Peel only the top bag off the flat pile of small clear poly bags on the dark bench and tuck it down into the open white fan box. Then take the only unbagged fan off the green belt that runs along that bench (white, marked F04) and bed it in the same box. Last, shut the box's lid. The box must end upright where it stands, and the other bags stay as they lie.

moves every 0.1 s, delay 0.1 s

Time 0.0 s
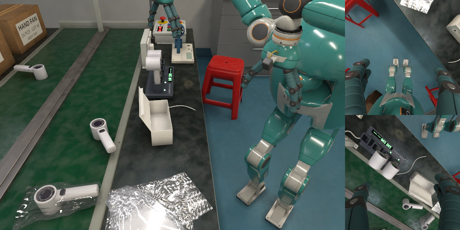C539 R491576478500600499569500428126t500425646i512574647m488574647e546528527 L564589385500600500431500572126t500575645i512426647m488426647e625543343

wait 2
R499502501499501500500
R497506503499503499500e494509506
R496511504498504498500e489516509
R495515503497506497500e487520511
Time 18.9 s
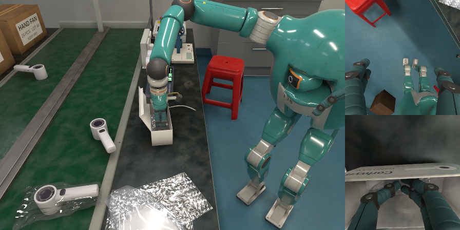C539 R487650427500600499511499401000t500488646i512505646m488503648e509563492 L602588354500600500431500572126t500575645i512426647m488426647e669548325

hold
hold
R500499500t500508496i500497498m500494496
R500498500t500493499i500512501m500511500
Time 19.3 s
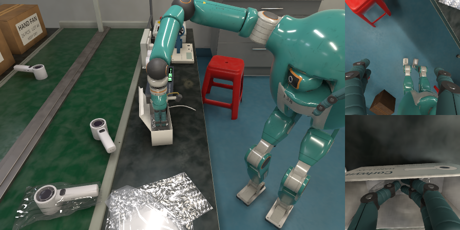C539 R487650427500600500511499401000t500488646i512505646m488503648e509563492 L602588354500600500431500572126t500575645i512426647m488426647e669548325

R500497499t500475500i500531501m500528500
R500497499t500467500i500536500m500533500
R500497500t500473500i500529499m500529500
R500496500t500483499i500516499m500521499
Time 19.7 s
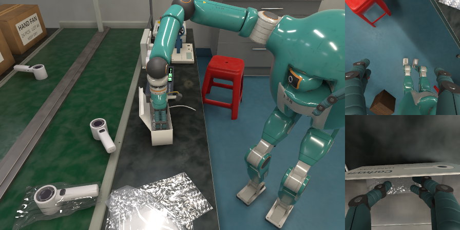C539 R487649427500600500511499401050t500464646i512533647m488528648e509562492 L602588354500600500431500572126t500575645i512426647m488426647e669548325

R500490500t500494499
R501483500t500499500
R501472500
R501463500501499500500m500501500
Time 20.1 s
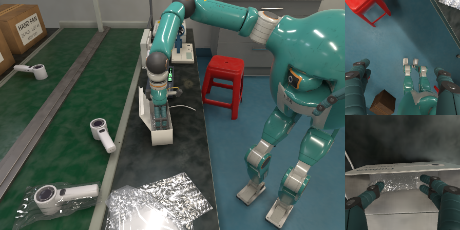C539 R487643427500600499511499401072t500454645i512543647m488544647e510561493 L602588354500600500431500572126t500575645i512426647m488426647e669548325

R501456498501498500500
R500453496501496500500
R496452493502490501500e504483492
R492455488504483502500
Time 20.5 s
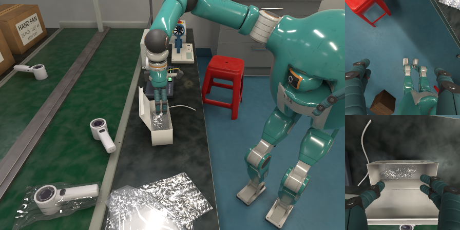C539 R487623426500600501516501401072t500455646i512543647m488544647e512555495 L602588354500600500431500572126t500575645i512426647m488426647e669548325

R488466484505477502500
R483481482506473502500
R480491481506471502500
R479497481506471503500
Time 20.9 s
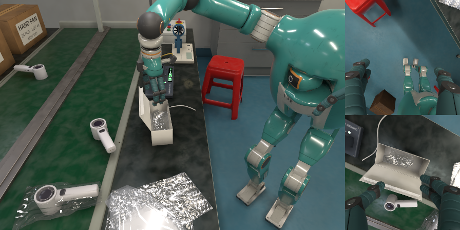C539 R481610419495600507550509414072t500455646i512544647m488544647e512551485 L602588354500600500431500572126t500575645i512426647m488426647e669548325

R479499481506471503500
R479499481506470503500
R479499482506470503500
R479499482506471503500
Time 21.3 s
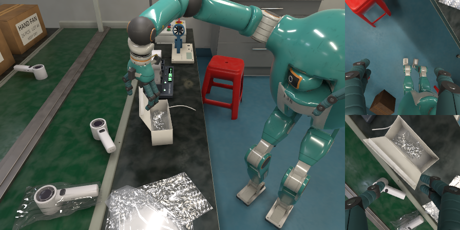C539 R471609411487598513582518446072t500455646i512544647m488544647e513552471 L602588354500600500431500572126t500575645i512426647m488426647e669548325

R480499482506471503500
R480500482505470503500
R479502482505470503500
R480506483506470503500
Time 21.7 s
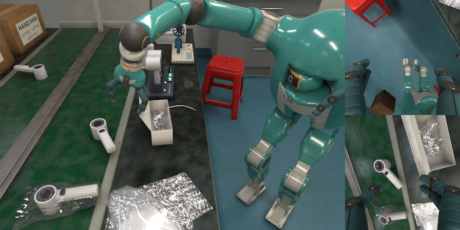C539 R462609403477597513596524488072t500455646i512544647m488544647e515555460 L602588354500600500431500572126t500575645i512426647m488426647e669548325

R482513484506471503500
R482520485506471503500
R485529487506472502500
R488533489505475502500
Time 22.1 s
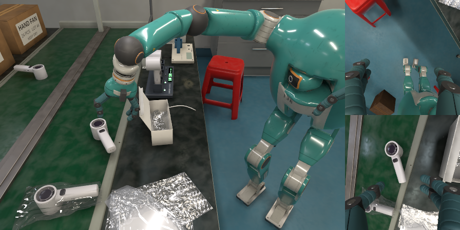C539 R454616396468594510590527533072t500455646i512544647m488544647e517561451 L602588354500600500431500572126t500575645i512426647m488426647e669548325

R491526493503482502500
R494516496501489501500
R497508498
R499502499500499500500
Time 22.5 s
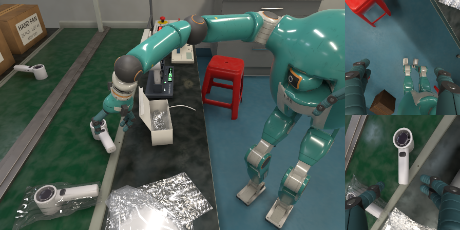C539 R450626393465594506579526555072t500455646i512544647m488544647e516568449 L602588354500600500431500572126t500575645i512426647m488426647e669548325

hold
hold
R499506502t500504500i500496500m500496500
R497513503t500505500i500495500m500495500
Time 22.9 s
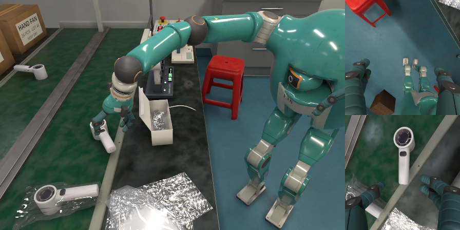C539 R450627393465594505579527555072t500455646i512543647m488544647e517569448 L602588354500600500431500572126t500575645i512426647m488426647e669548325

R495522504t500505500
R493528504t500505500i500495500m500495500
R491528504t500505500i500495500m500495500
R492524503t500505500i500495500m500495500
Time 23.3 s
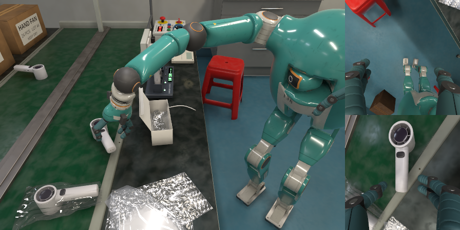C539 R447637395465594506579526555060t500461646i512538647m488538647e516574448 L602588354500600500431500572126t500575645i512426647m488426647e669548325

R494517501t500505500i500495500m500495500
R496511501t500505500i500495500m500495500
R498505500t500505500i500495500m500495500
Rt500505500i500495500m500495500
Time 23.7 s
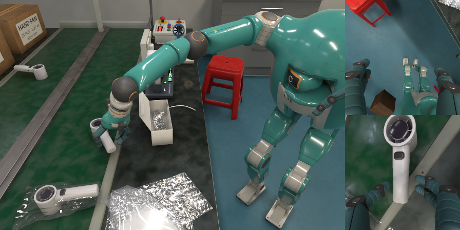C539 R445644395465594506579526555049t500467646i512532647m488533647e518580445 L602588354500600500431500572126t500575645i512426647m488426647e669548325

Rt500505500i500495500m500494500
Rt500505500i500494500m500494500
Rt500505500i500495500m500494500
Rt500505500i500495500m500494500
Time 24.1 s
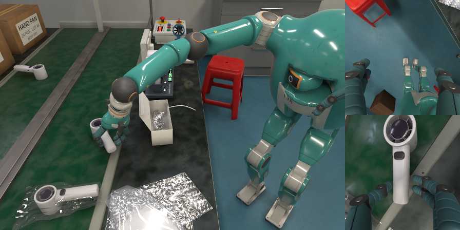C539 R445644395465594505579526555037t500472646i512526647m488526647e518581445 L602588354500600500431500572126t500575645i512426647m488426647e669548325

Rt500505500i500494500m500494500
Rt500503500i500494500m500494500
Rt500505499i500497499m500496499
Rt500514495i500491497m500490497
Rt500523491i500485494m500484494
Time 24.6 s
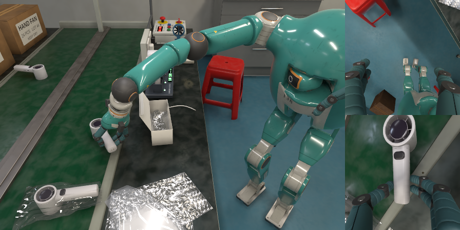C539 R445644395465594505579526555030t500475646i512522647m488522647e518581445 L602588354500600500431500572126t500575645i512426647m488426647e669548325

Rt500525489i500482493m500482493
Rt500525490m500481493
R500497500i500482494
R500492500t500524490
